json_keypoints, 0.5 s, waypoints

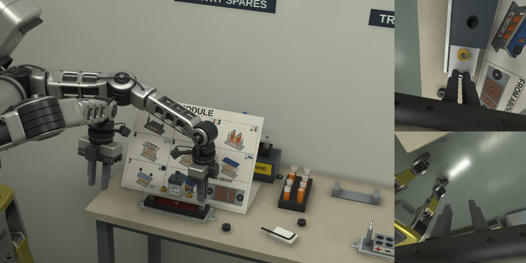R 348 27 196, -5 -17 -98, 95 -30 0, 32. L 603 210 75, 0 0 -100, 25 97 0, 8. Base. Camera 842 -1295 1078, -15 88 -46, 98 18 3
{"right": {"points": [354.7, 47.0, 314.1, 323.7, 34.8, 196.0, 372.9, 19.3, 195.9]}, "left": {"points": [602.9, 210.0, 195.0, 606.2, 223.8, 75.0, 599.0, 196.3, 75.0]}, "base": [0.0, 0.0, 0.000]}

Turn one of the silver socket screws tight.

{"right": {"points": [354.5, 46.9, 314.5, 323.4, 35.2, 196.3, 372.5, 19.6, 196.2]}, "left": {"points": [601.8, 210.1, 195.2, 611.6, 212.9, 75.2, 592.1, 208.3, 75.2]}, "base": [-0.1, 0.0, 0.000]}
